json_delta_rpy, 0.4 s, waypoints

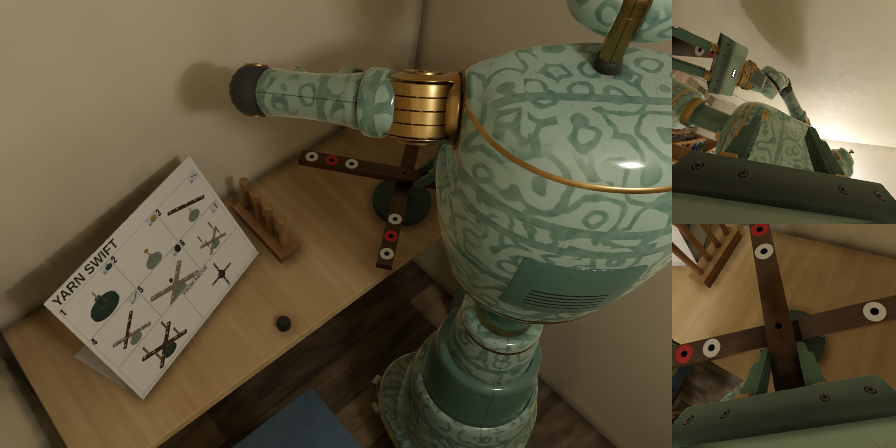R 315 182 123, 10 56 -82, 98 -18 0, 36. L 326 267 342, -21 -98 4, 26 -2 96, 62. Base. Camera -690 325 1261, 60 4 -80, 7 -100 0

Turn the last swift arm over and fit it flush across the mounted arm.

{"right": {"position": {"x": 10.7, "y": -4.2, "z": -4.8}, "rotation": {"roll": 0.6, "pitch": -0.2, "yaw": 0.4}, "grip": 0.23}, "left": {"position": {"x": -0.3, "y": -0.1, "z": 0.0}, "rotation": {"roll": -0.1, "pitch": -0.1, "yaw": 0.0}}, "base": {"forward": 0.1, "left": 0.0, "turn_left": 0.0}}
